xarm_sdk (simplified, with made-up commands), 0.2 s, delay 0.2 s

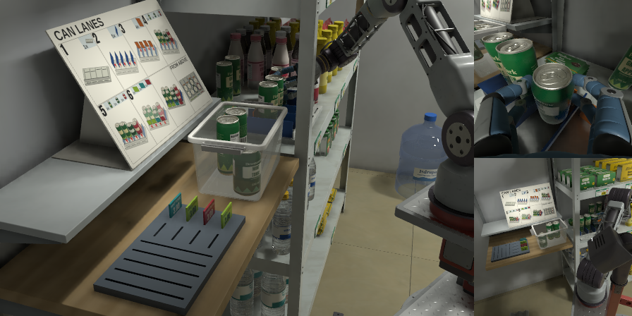R 281 -650 103, 89 -28 -36, -30 -95 0, 58, tips 18 -37 146, 18 37 146, -18 37 146, -18 -36 146. Base. Camera 1387 407 600, -59 -68 -44, -75 66 -1
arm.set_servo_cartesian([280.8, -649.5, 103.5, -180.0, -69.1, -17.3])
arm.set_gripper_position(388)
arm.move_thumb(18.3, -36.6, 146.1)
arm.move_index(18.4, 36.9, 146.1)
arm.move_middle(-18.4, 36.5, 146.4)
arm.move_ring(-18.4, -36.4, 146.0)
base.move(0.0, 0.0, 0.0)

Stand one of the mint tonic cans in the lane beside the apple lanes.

arm.set_servo_cartesian([283.2, -653.6, 97.0, -180.2, -69.1, -17.3])
arm.set_gripper_position(384)
arm.move_thumb(18.4, -37.7, 146.1)
arm.move_index(18.4, 37.6, 146.7)
arm.move_middle(-18.4, 37.6, 146.4)
arm.move_ring(-18.4, -37.2, 146.6)
base.move(0.0, 0.1, 0.0)
